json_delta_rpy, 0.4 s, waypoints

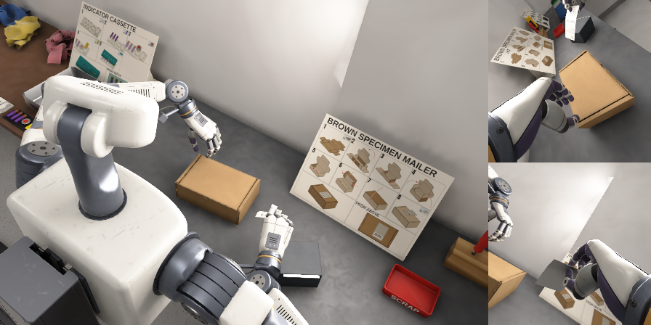R 452 -145 176, 81 35 -46, 44 14 89, 0, tips 18 38 106, 19 50 108, 6 45 63, -10 43 56, -22 42 51. L 561 192 131, 0 0 -100, -13 99 0, 31, tips 15 -24 124, 21 -70 125, 4 -70 125, -12 -71 121, -27 -73 109. Base. Camera -203 -427 1134, 59 35 -73, 57 -82 6

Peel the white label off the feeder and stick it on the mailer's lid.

{"right": {"position": {"x": 37.4, "y": 98.4, "z": 0.9}, "rotation": {"roll": 0.9, "pitch": 0.7, "yaw": -8.2}, "thumb": {"thumb_x": 1.7, "thumb_y": 6.0, "thumb_z": -2.6}, "index": {"index_x": 1.5, "index_y": -5.0, "index_z": -3.4}, "middle": {"middle_x": 0.0, "middle_y": 0.1, "middle_z": 0.0}, "ring": {"ring_x": -0.2, "ring_y": -0.6, "ring_z": 0.3}, "little": {"little_x": 0.3, "little_y": 0.1, "little_z": 0.2}}, "left": {"position": {"x": -0.4, "y": 0.5, "z": -0.2}, "rotation": {"roll": 0.1, "pitch": -0.1, "yaw": 0.4}, "grip": 0.34, "thumb": {"thumb_x": 0.1, "thumb_y": 0.1, "thumb_z": 0.0}, "index": {"index_x": 0.0, "index_y": -0.5, "index_z": 0.0}, "middle": {"middle_x": -0.1, "middle_y": 0.0, "middle_z": 0.4}, "ring": {"ring_x": 0.0, "ring_y": -0.6, "ring_z": 0.0}, "little": {"little_x": 0.0, "little_y": 0.2, "little_z": 0.0}}, "base": {"forward": 0.1, "left": 0.3, "turn_left": 0.0}}
